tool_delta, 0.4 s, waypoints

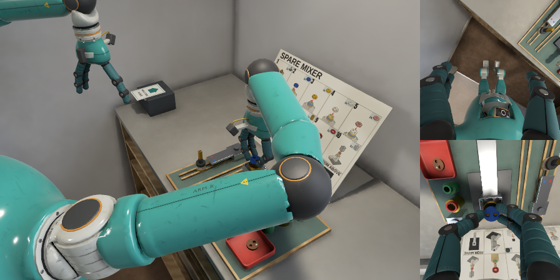R 103 567 634, 0 100 0, -48 0 88, 19, tips 0 -18 145, 12 18 146, -12 20 146. L -289 433 754, 0 100 0, 89 0 -45, 126, tips 0 75 145, 12 -74 147, -12 -74 147. Base. Camera 714, -2 62 78, 100 3 0

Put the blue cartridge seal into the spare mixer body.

R500500510500500500486t500503499i500498499m500497499 B500500500
